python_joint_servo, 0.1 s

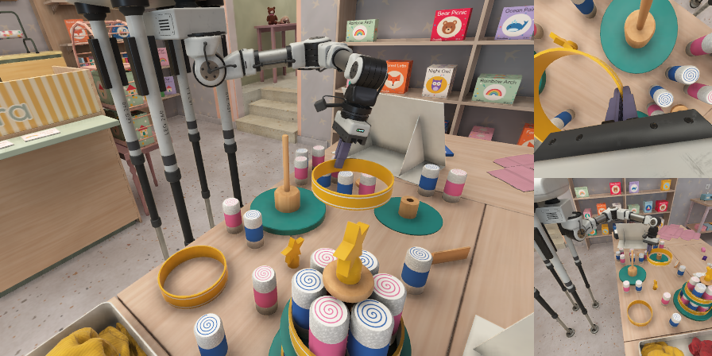R joints -49 94 92 96 72 86 89, 737 -32 943, -17 -18 -97, -71 71 -1, 3. Torso joints 669. Base. Camera 1026 -643 1274, -58 66 -49, 77 63 -6
arm.servo_j([-0.854, 1.642, 1.610, 1.675, 1.253, 1.508, 1.552])
arm.gripper.move(0.003)
torso.move(0.669)
base.move(0.000, 0.000, 0.000)

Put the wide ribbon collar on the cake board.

arm.servo_j([-0.910, 1.708, 1.530, 1.758, 1.176, 1.564, 1.515])
arm.gripper.move(0.000)
